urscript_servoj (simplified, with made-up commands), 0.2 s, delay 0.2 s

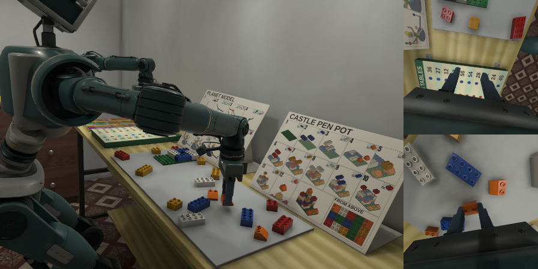R joints 99 76 -113 101 -90 75 -128, 416 -423 48, 0 0 -100, 46 89 0, 30. L joints 99 52 -92 109 97 -93 -38, 433 216 163, 0 0 -100, -100 10 0, 48. Torso joints 308. Base. Camera -106 -1029 441, 55 80 -26, 83 -55 8
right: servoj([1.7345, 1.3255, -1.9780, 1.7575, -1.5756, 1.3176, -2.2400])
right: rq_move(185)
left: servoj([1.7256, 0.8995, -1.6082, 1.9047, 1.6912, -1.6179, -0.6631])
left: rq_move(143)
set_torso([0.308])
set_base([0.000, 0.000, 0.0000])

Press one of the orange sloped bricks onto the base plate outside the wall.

right: servoj([1.7737, 1.2021, -1.9518, 1.9056, -1.5614, 1.3657, -1.4780])
right: rq_move(255)
left: servoj([1.7320, 0.8993, -1.6110, 1.9045, 1.6958, -1.6183, -0.6634])
set_torso([0.307])
